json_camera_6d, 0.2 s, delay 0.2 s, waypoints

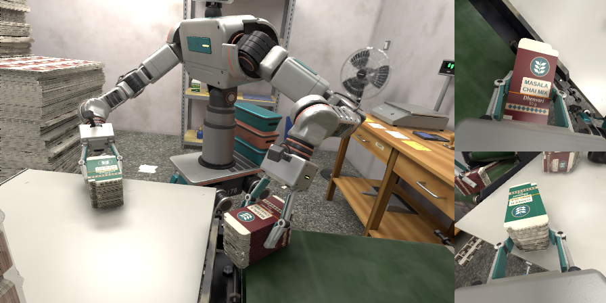R -367 68 762, 37 78 -50, -88 11 -47, 75. L 66 167 562, -43 90 10, -58 -36 73, 75. Camera 413, 9 -92 -38
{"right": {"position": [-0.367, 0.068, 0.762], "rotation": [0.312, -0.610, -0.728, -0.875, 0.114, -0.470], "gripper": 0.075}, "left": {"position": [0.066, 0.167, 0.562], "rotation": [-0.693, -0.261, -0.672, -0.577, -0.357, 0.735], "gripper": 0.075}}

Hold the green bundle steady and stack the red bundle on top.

{"right": {"position": [-0.367, 0.068, 0.762], "rotation": [0.315, -0.610, -0.728, -0.875, 0.111, -0.472], "gripper": 0.065}, "left": {"position": [0.032, 0.094, 0.550], "rotation": [-0.703, -0.263, -0.661, -0.568, -0.352, 0.744], "gripper": 0.066}}
